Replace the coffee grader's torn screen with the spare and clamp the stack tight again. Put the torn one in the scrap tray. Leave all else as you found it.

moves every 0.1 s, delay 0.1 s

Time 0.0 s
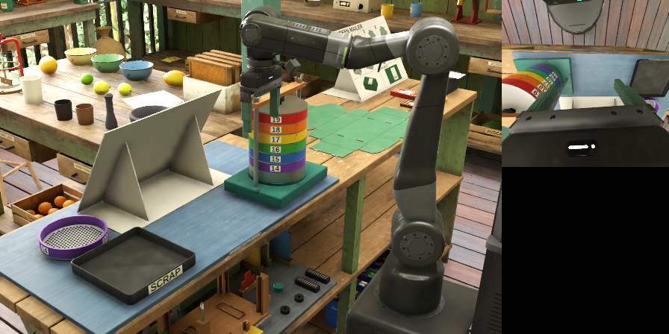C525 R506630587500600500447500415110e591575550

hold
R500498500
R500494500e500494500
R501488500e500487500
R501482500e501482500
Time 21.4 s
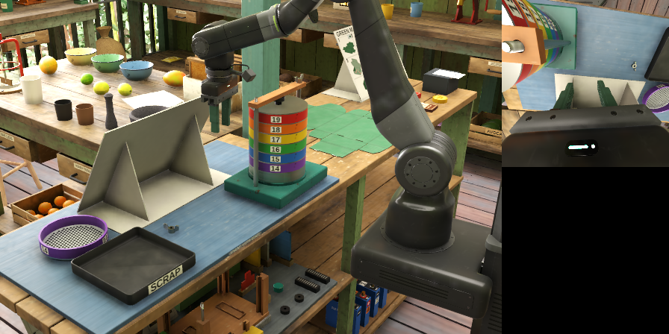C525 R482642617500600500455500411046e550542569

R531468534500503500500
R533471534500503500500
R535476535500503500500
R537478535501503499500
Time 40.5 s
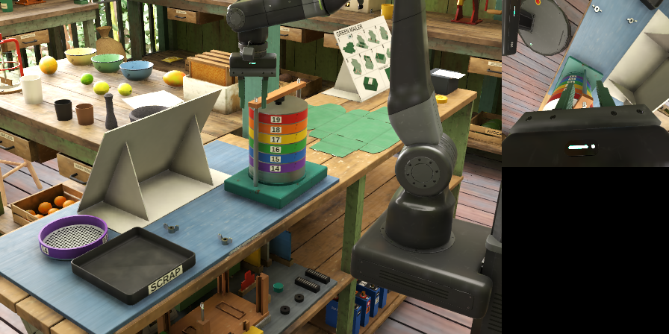C525 R502625608500600500400500507042e572533559

R512475526500518500500
R513479526500518500500
R514482526500518500500
R514486524500519500500
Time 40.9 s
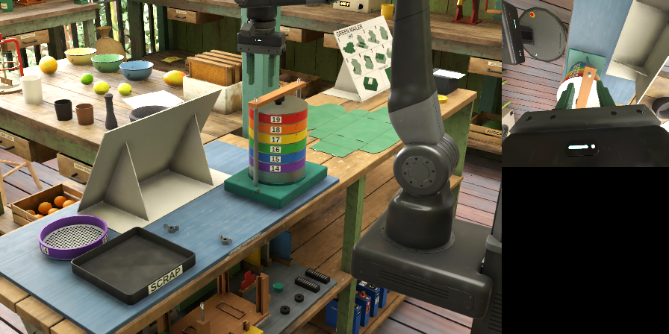C525 R507615620500600500406500534042e575532561

R513491522501518500500
R511496518501514499500
R509500513500510499500
R505506507500505500500
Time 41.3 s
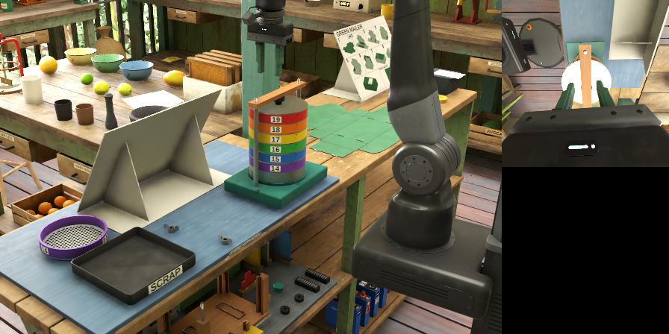C525 R512612629500600500417500556042e575533564

R502511502
R501511499
R500507499
hold
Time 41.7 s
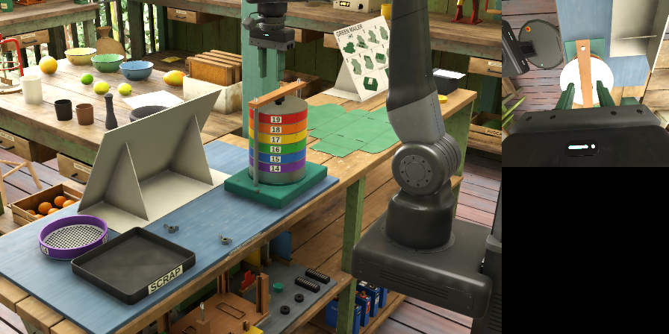C525 R513616630500600500419500558042e574533565

R501500499
hold
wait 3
R500500499
R500500498
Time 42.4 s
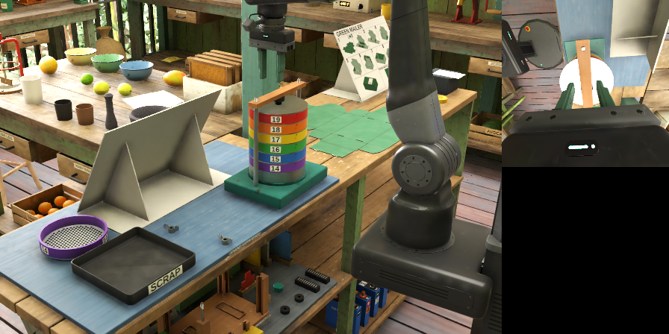C525 R513616630500600500419500558042e574533565

hold
hold
hold
R501507500500501500500
R501514500
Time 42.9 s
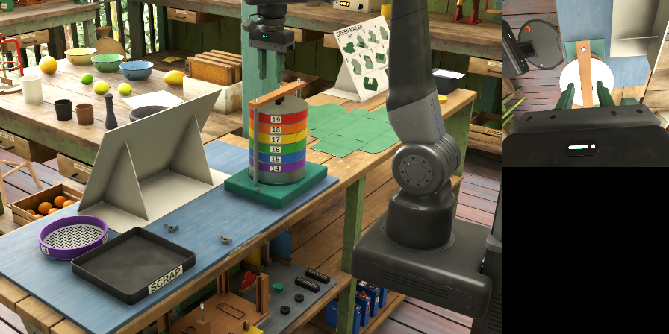C525 R513616630500600500419500558042e574533565

R500516500
R501516499
R501516499
R501515500
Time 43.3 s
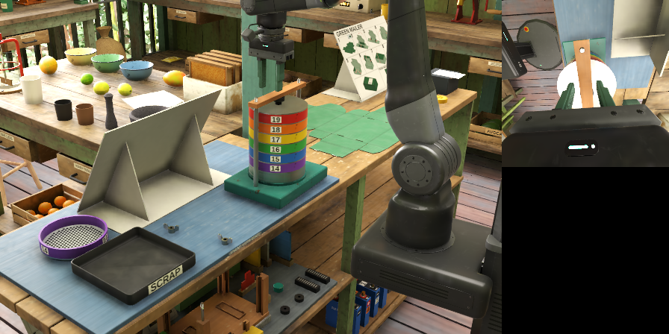C525 R513623630500600500419500559042e572534566

R500511500
R500507499
R501503499
hold
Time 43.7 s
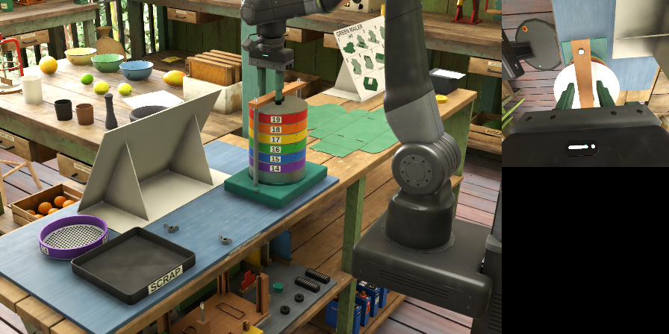C525 R513629630500600500419500559042e571534568

hold
R501499499500500500460
hold
hold
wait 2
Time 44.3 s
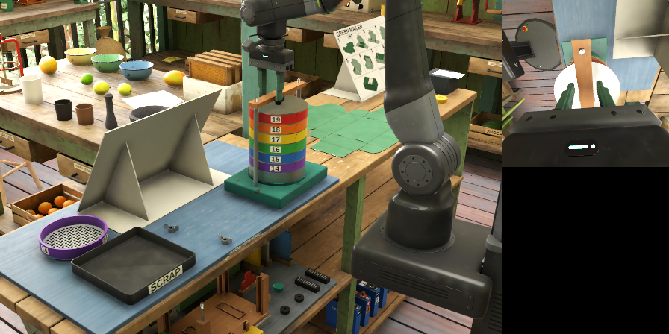C525 R513629630500600500419500559038e571534568

hold
hold
hold
R500495499
R500490499
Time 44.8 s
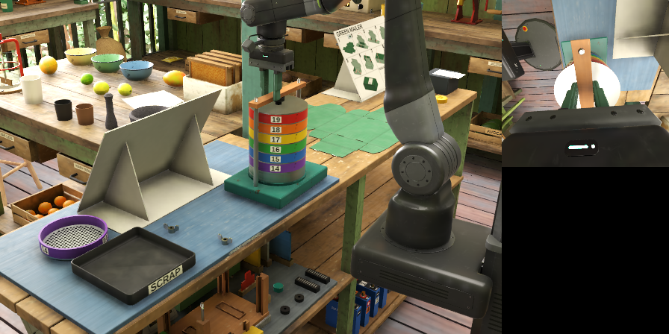C525 R513629630500600500419500559027e571534568

R501484499
R501480500
R501477500
R499477498
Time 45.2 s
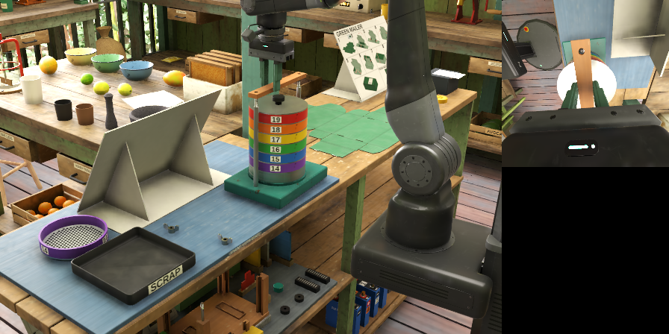C525 R513621630500600500419500559027e572534566

R489482493500498500500
R477490488500496500500
R467500483500493500500
R461507479500490500500
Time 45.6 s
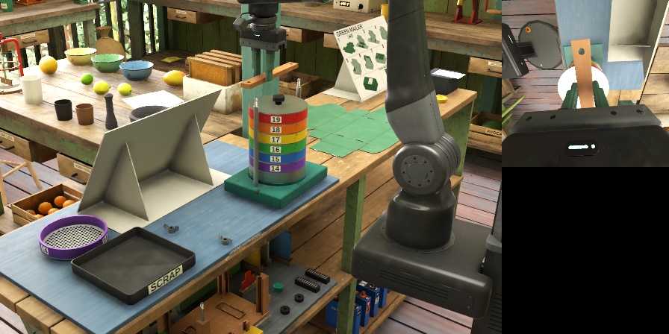C525 R506615627500600500417500555027e572534565

R459515475500490500500
R460521473500490501500
R464527472500490501500
R468531471500490501500
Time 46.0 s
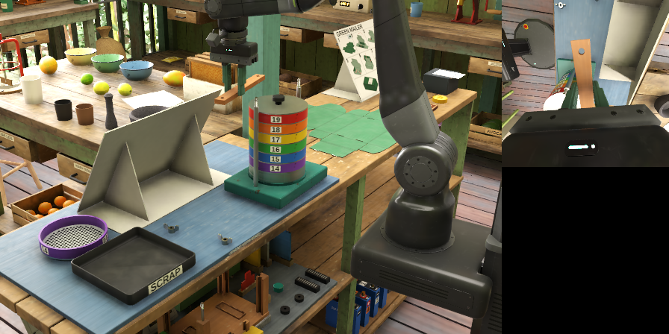C525 R488623616501600500409500542027e561537565

R473535470500490501500
R477538469500490501500
R482540468500490501500
R486541468500490500500
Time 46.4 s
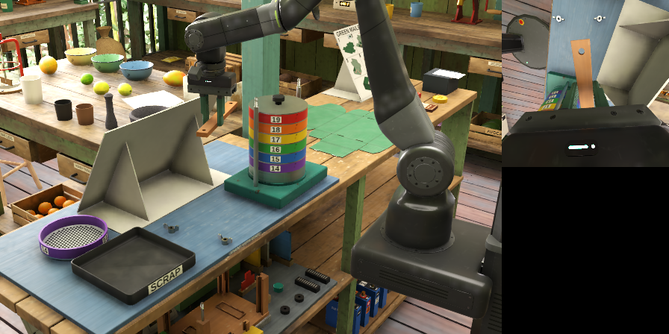C525 R475639602500600500404500527027e551541563

R489541468500490500500
R491542468500490501500
R494542467500490501500
R495542467499490500500
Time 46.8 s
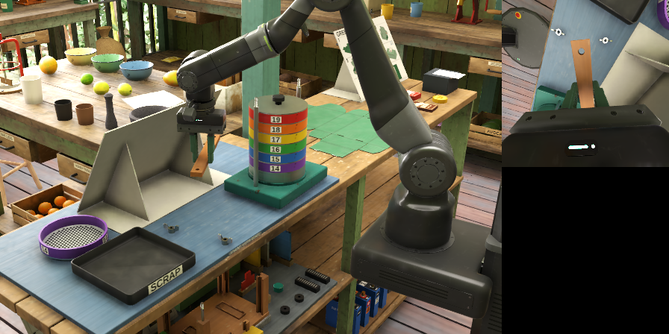C525 R470659588500600501401500512027e541545559

R495542468499490500500
R495542470500490500500
R497539472500490501500
R497534475500490501500
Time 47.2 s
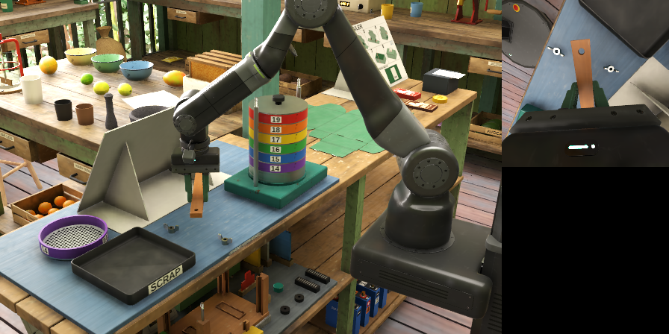C525 R468678574501600500400501496027e530552554

R498529481500492500500
R499525487500494500500
R500520493
R502516498
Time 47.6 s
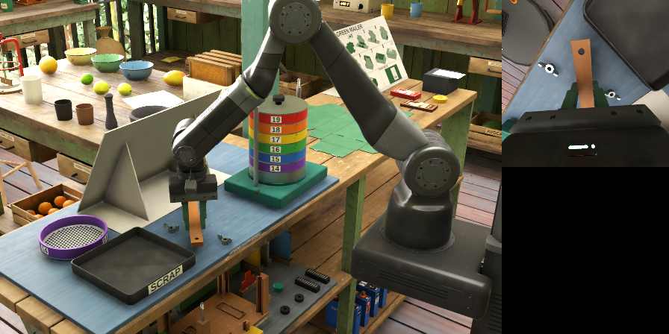C525 R466691566500600500401500485027e522559550

R502511500
R501507501
R501503501
R501501500
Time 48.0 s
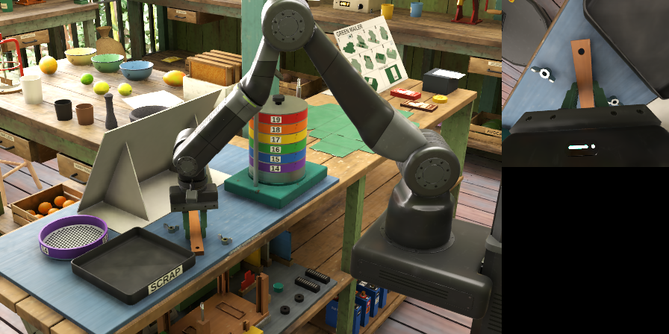C525 R466696566500600500401500485027e519562549

R501500500
hold
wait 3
R502499501
hold
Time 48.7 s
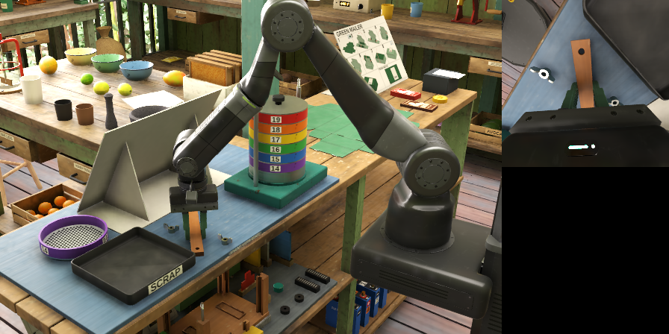C525 R466696566500600500401500485027e518562549

hold
R501499501
hold
R501499500500500500514
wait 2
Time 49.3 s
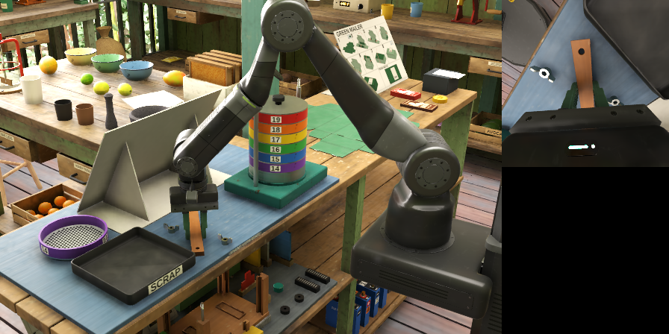C525 R466696566500600500401500485027e518562550

hold
hold
hold
R501495501
R501490501
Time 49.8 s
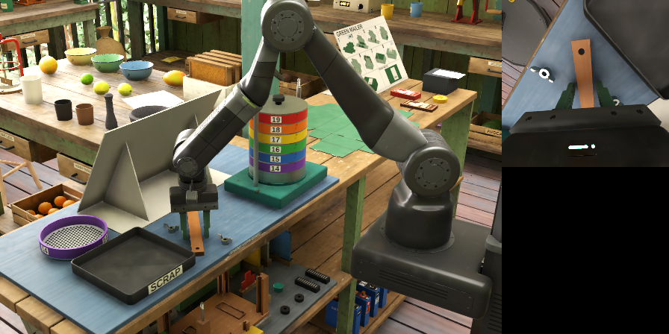C525 R466696566500600500401500485041e518562549

R502486500
R503483501
R506477507500502500500
R511470514500504500515
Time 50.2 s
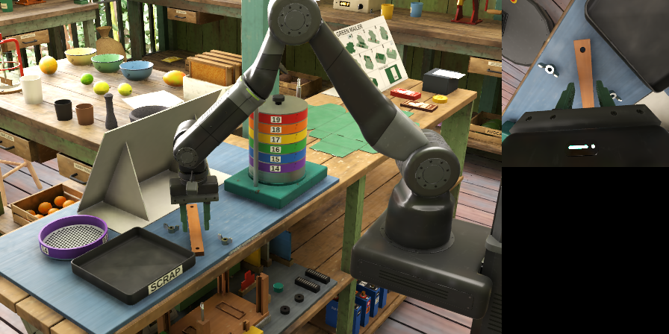C525 R467689567500600500401500485041e522559550

R515465520500507500500
R519463523500509500500
R521462526500510500500
R523460529500510500500
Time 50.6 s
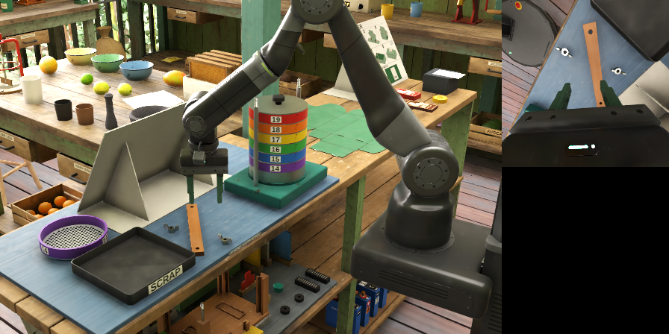C525 R474674576500600500400500497056e533550554

R524460530500510500500
R525461530500510500500
R525462531500510500500
R525463532500510499500
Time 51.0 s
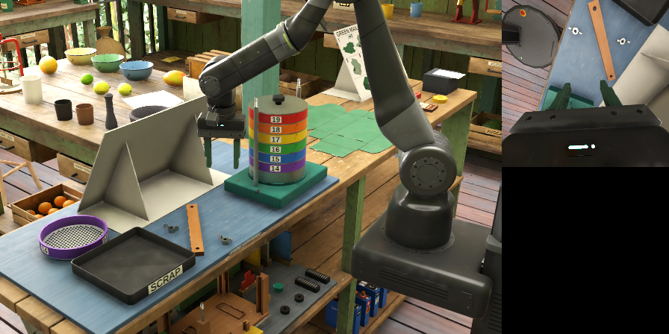C525 R484657589499600500401499512056e548541558

R525464533500510499500
R526465534501510500500
R526466535501510500500
R526467535500510499500
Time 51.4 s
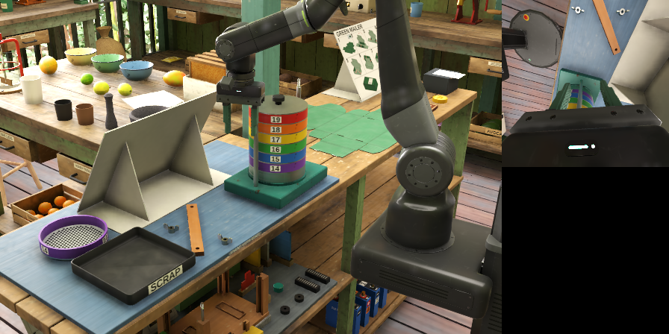C525 R495641604499600500404499528056e562536561

R526468535500510499500
R526469536501510500500
R525471536501510500500
R524474534500510499500
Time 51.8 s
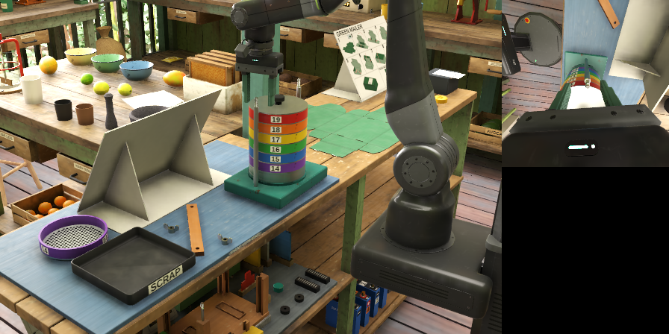C525 R506627620499600500409499542056e570534563

R523477532500510499500
R521481529500510500500
R517487524501508500500
R513494518501506500500
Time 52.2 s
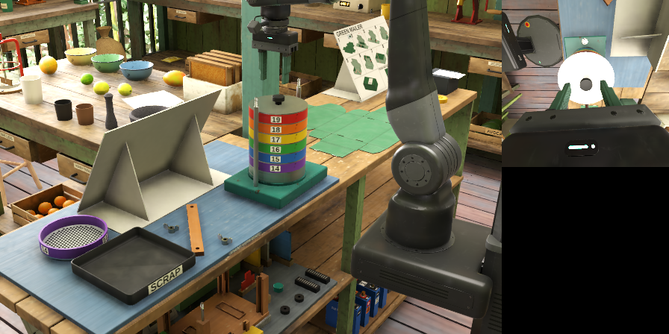C525 R516617634500600499417500556056e574533566

R507503509
R503510502
R501510499
R500507499
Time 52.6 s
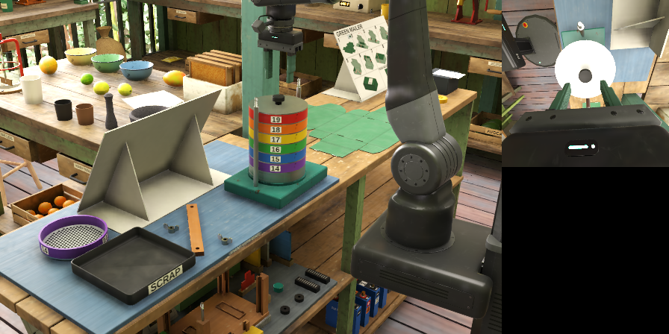C525 R519619638500600500419500559056e574534568

hold
hold
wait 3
R500500498
hold
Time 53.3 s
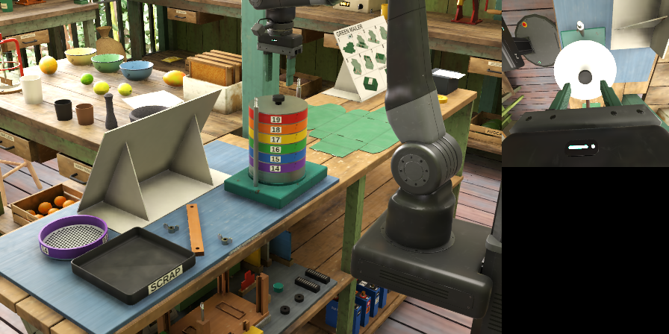C525 R518621638500600500419500559056e573534569

hold
hold
R501506499
R501514499
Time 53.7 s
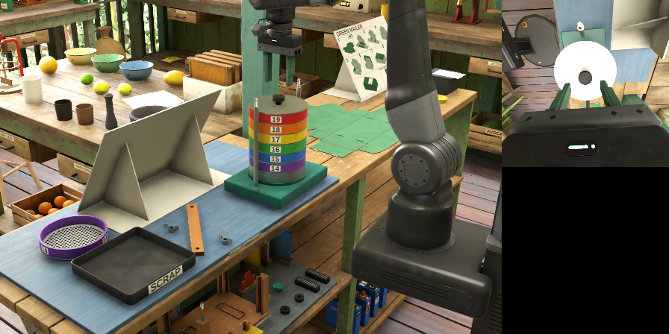C525 R518621638500600500419499559056e573534569

R501517499
R500516499
R500516499
R500515499
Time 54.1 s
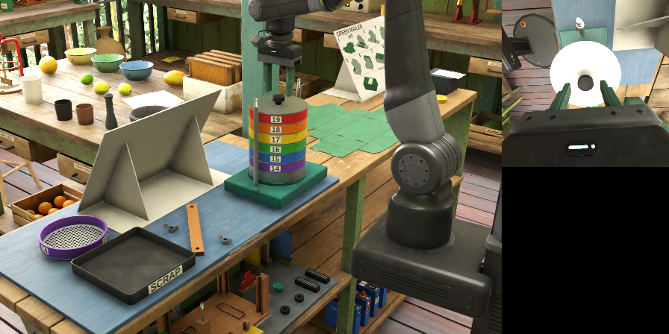C525 R518629638500600500419500559056e571535570

R501511499
R501506499
R501502499
hold
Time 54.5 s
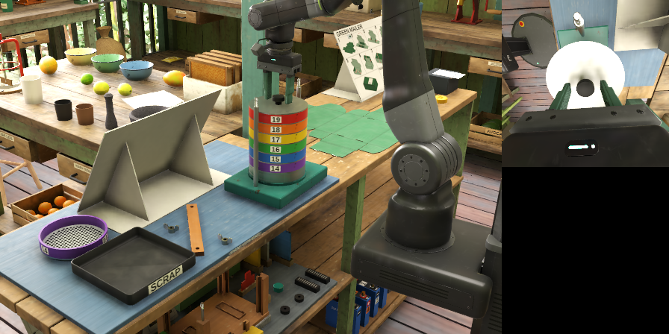C525 R518633638500600500419500559056e570535571

hold
R501499499500500500460
R501500499500500500460
R500500499500500500460
hold
R501499500500500500460
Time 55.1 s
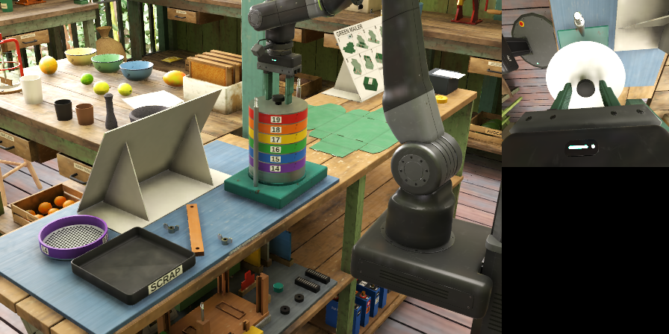C525 R518633638500600500419500559042e570535571

hold
hold
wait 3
R500495499
R500491499
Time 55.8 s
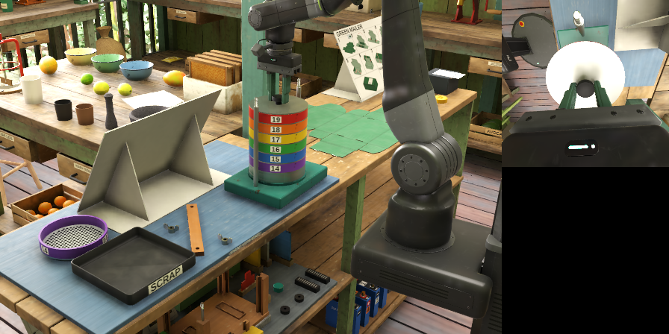C525 R518633638500600500419500559033e570535571

R501487499
R500484501500501500500
R491482509500503500500
R482482520500505500500
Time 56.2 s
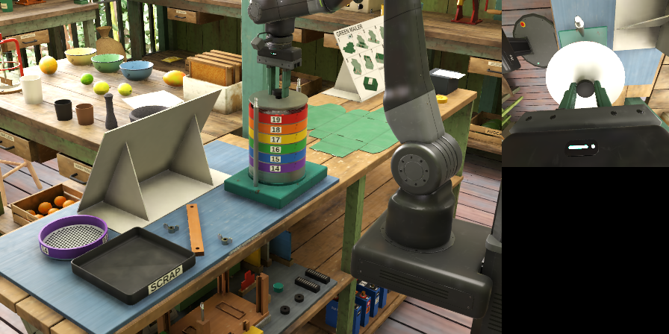C525 R518628638500600500419500559033e571535570

R477485532500508500500
R476488540500510500500
R477493546500511500500
R479499548501511500500
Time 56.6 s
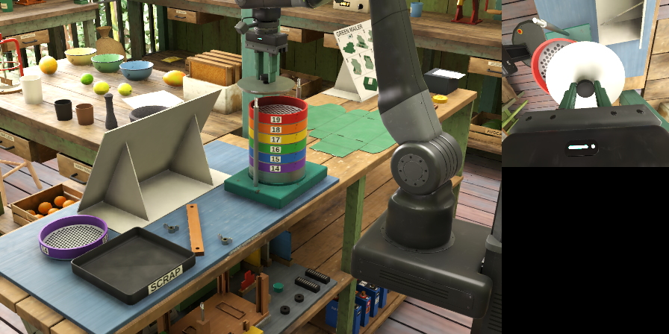C525 R508622651500600500427500568033e562540580

R480509547501511500500
R481518543501511501500
R482528536500511501500
R483537529500511500500
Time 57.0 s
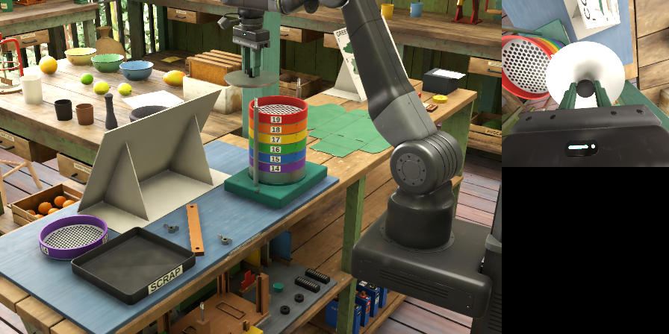C525 R499626672500600500439500580033e550552596

R485545521501511500500
R487549513501511501500
R490551506501511501500
R492552502501511500500
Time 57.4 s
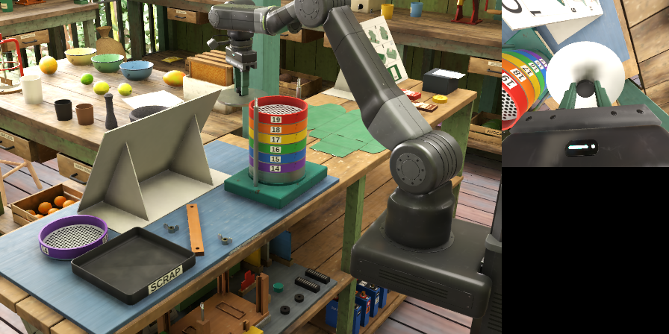C525 R492645683500600499454501589033e541565607

R494553498500511500500
R495552496500511500500
R496548495501511500500
R498542494501511500500
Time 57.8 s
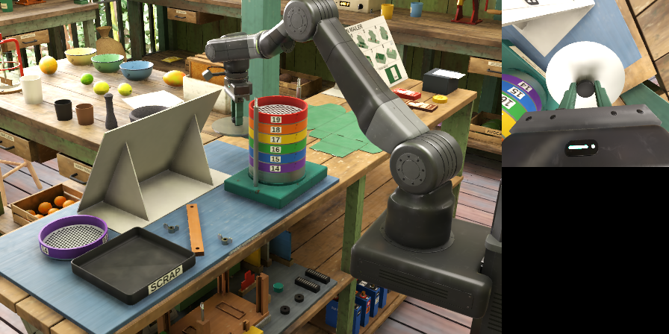C525 R489669684500600499470501595033e535574612

R499534494500509501500
R499527495500506500500
R500521497500503500500
R500517498
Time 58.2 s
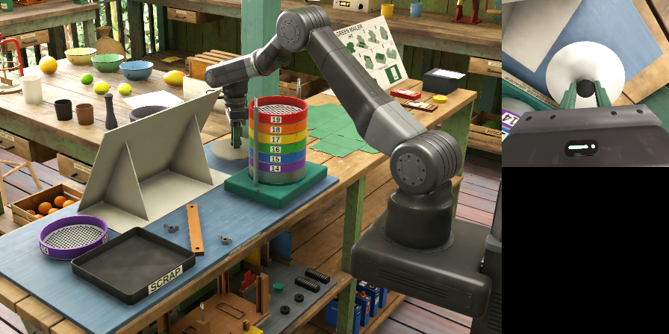C525 R488685682500600500483500599033e531580614

R501512498
R500510497
R499505497
R501500498
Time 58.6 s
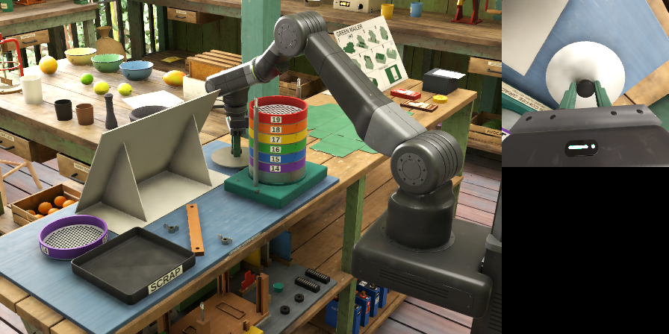C525 R488692682500600500484500599033e530583616

hold
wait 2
R500499499500500500523
hold
hold
